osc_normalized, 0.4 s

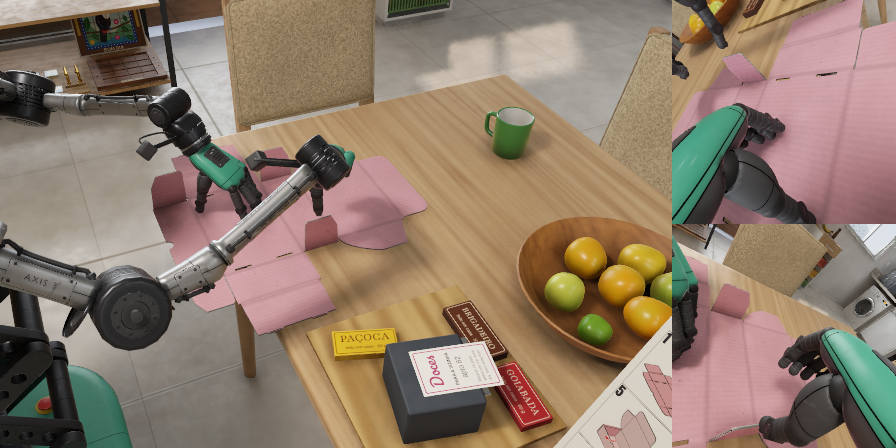R 653 -91 862, 11 18 -98, 49 85 21, 57, tips 15 10 124, 21 82 126, 4 82 125, -12 83 122, -28 85 109. L 507 22 773, -2 -2 -100, -65 76 -1, 94, tips 15 8 124, 21 -102 126, 4 -101 126, -12 -102 122, -28 -99 105. Base. Camera 254 -929 1591, 35 67 -65, 90 -43 3

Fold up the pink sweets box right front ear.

[-0.424, -0.373, -0.025, 0.191, -0.114, -0.007, -0.18, 0.000, 0.000, 0.000, 0.000, 0.000, 0.000, 0.000, 0.000, 0.000, 0.000, 0.000, 0.000, 0.000, 0.000, 0.000, 0.000, 0.000, 0.000, 0.000, 0.000, 0.000, -0.99, 0.000, 0.000, 0.000, 0.000, 0.000, 0.000, 0.000, 0.000, 0.000, 0.000, 0.000, 0.000, 0.000, 0.000, 0.000, 0.000, 0.000, 0.000]
